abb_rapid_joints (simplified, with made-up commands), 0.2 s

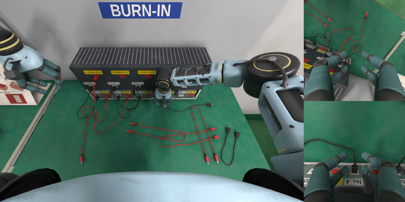R joints 90 18 -117 86 83 -59 -20, 501 -57 76, 14 1 -99, -3 100 0, 30, tips 19 -23 131, 19 23 131, -19 23 131, -19 -23 131. L joints 107 81 -87 116 102 -107 -28, 389 351 347, 0 0 -100, -42 91 0, 29, tips 19 23 131, 19 -23 131, -19 -22 131, -19 23 131. Torso joints 762. Base. Head 0 57. Camera 125 2 649, 55 0 -84, 0 -100 0
T_ROB_R: MoveAbsJ [89.7,18.3,-117.4,86.1,83.1,-59.3,-20.3], v10, fine, tool0;
T_ROB_R: g_MoveTo 29.7;
T_ROB_R: Set_thumb [18.5,-23.0,130.9];
T_ROB_R: Set_index [18.6,22.9,130.8];
T_ROB_R: Set_middle [-18.6,22.8,131.1];
T_ROB_R: Set_ring [-18.6,-22.8,131.0];
T_ROB_L: MoveAbsJ [107.5,80.6,-86.6,115.8,102.1,-107.2,-28.0], v10, fine, tool0;
T_ROB_L: g_MoveTo 29.0;
T_ROB_L: Set_thumb [18.7,22.6,131.1];
T_ROB_L: Set_index [18.6,-22.6,130.9];
T_ROB_L: Set_middle [-18.6,-22.3,131.1];
T_ROB_L: Set_ring [-18.6,22.6,131.3];
Set_torso [761.6];
Set_base [0.0,0.0,0.0];
Set_head [0.0,56.6];

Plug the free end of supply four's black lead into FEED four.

T_ROB_R: MoveAbsJ [94.0,24.9,-119.3,102.2,79.5,-61.4,-4.4], v400, fine, tool0;
T_ROB_R: g_MoveTo 29.4;
T_ROB_R: Set_thumb [18.5,-23.2,130.8];
T_ROB_R: Set_index [18.6,23.1,130.8];
T_ROB_R: Set_middle [-18.6,23.1,130.9];
T_ROB_R: Set_ring [-18.6,-23.0,130.8];
T_ROB_L: MoveAbsJ [107.3,80.7,-86.7,116.0,101.9,-106.9,-28.0], v10, fine, tool0;
T_ROB_L: g_MoveTo 29.1;
T_ROB_L: Set_index [18.6,-23.0,130.7];
T_ROB_L: Set_middle [-18.6,-22.4,131.1];
T_ROB_L: Set_ring [-18.6,22.7,131.2];
Set_torso [763.8];
Set_base [0.1,0.0,0.0];
